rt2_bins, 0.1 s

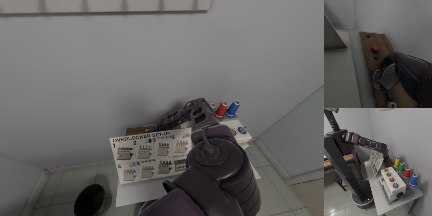R 434 -271 22, -17 25 -95, 98 13 -14, 3, tips 15 26 90, 15 48 92, 5 37 59, -8 34 53, -18 33 48. Base. Head -45 46. Camera 108 -60 751, 49 -49 -72, -71 -71 0

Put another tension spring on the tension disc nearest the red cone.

0 124 121 141 128 127 127 254 128 128 128 128 128 128 128 128 128 128 128 128 128 128 128 128 128 128 128 128
